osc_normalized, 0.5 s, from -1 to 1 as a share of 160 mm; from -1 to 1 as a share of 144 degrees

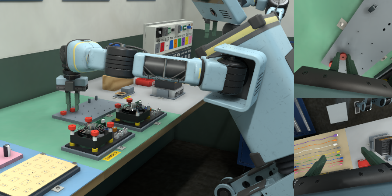R 376 -480 273, 0 0 -100, 0 100 0, 110. L 663 285 31, -1 0 -100, -92 -40 0, 20. Base. Camera -185 1335 470, 43 -86 -28, -89 -46 4

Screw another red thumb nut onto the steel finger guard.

[0.000, 0.000, 0.000, 0.000, 0.000, 0.000, -1.00, -0.098, 0.001, 0.164, 0.000, 0.000, 0.058, 1.00, 0.000, 0.000, 0.000]
